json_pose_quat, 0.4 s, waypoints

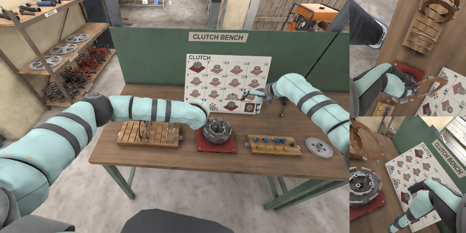R 643 -233 217, 0 0 -100, 83 56 0, 81, tips 13 -10 103, 18 89 104, 3 90 105. L 538 -3 208, 92 -19 -34, 34 -6 94, 0, tips 14 -31 105, 17 -41 105, 5 -38 53. Base. Head 11 47. Camera 75 14 703, 66 13 -74, 19 -98 0
{"right": {"position": [0.643, -0.233, 0.217], "rotation": [0.001, 0.471, 0.882, -0.001], "gripper": 0.081, "thumb": [0.013, -0.010, 0.103], "index": [0.018, 0.089, 0.104], "middle": [0.003, 0.090, 0.105]}, "left": {"position": [0.538, -0.003, 0.208], "rotation": [0.445, 0.634, 0.520, 0.360], "gripper": 0.000, "thumb": [0.014, -0.031, 0.105], "index": [0.017, -0.041, 0.105], "middle": [0.005, -0.038, 0.053]}, "base": [0.000, 0.000, 0.000], "head": [0.189, 0.826]}

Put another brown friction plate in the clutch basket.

{"left": {"position": [0.543, -0.069, 0.163], "rotation": [0.605, 0.652, 0.339, 0.308], "gripper": 0.001, "thumb": [0.018, -0.043, 0.100], "index": [0.016, -0.032, 0.101], "middle": [0.005, -0.037, 0.053]}, "head": [0.188, 0.825]}
